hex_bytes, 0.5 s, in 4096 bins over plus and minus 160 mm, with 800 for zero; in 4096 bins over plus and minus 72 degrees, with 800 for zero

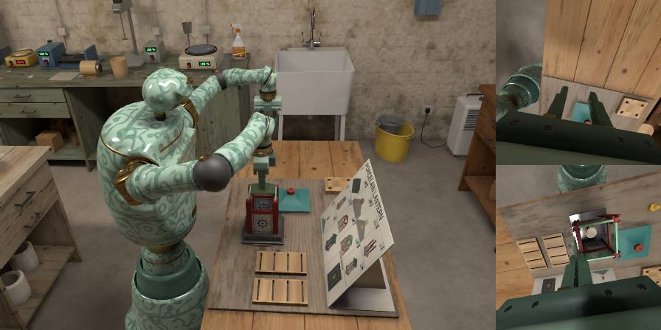R 15 764 1097, 0 100 -1, 5 1 100, 3. L 54 775 1557, 0 100 1, 100 1 -9, 39. Base. Camera 1839, -2 53 85, 100 4 0

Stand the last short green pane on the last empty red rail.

81F8288D87FC7FE818FF9800800800800800800A5B800800800
